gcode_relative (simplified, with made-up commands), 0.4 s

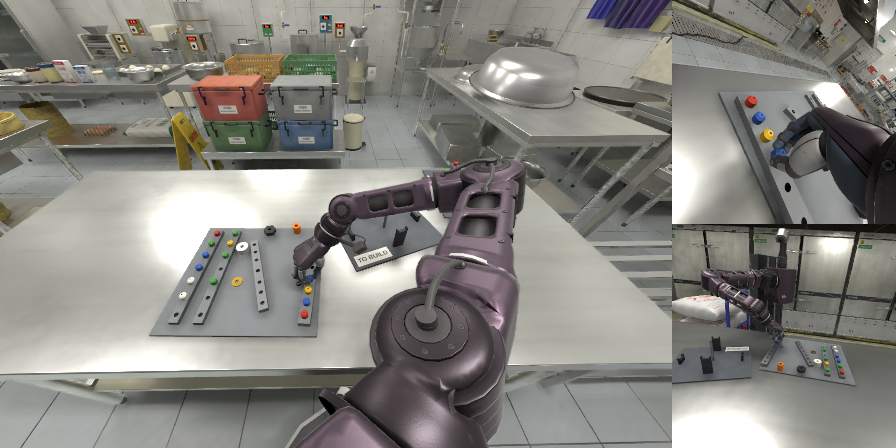R 343 -274 43, 2 4 -100, 40 92 5, 8, tips 13 29 104, 20 49 106, 6 51 105, -9 36 47, -18 35 43. Base. Head -52 44. Camera 100 -68 531, 44 -57 -70, -79 -61 0

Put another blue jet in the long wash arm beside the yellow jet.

G91 G1 X-0.1 Y-0.4 Z8.8 A0.0 B0.0 C0.0 S25.8
M100 (thumb) -1.7 -23.3 4.5
M100 (index) 2.4 19.0 2.3
M100 (middle) 0.8 18.9 3.4
M100 (ring) 0.2 -0.2 1.2
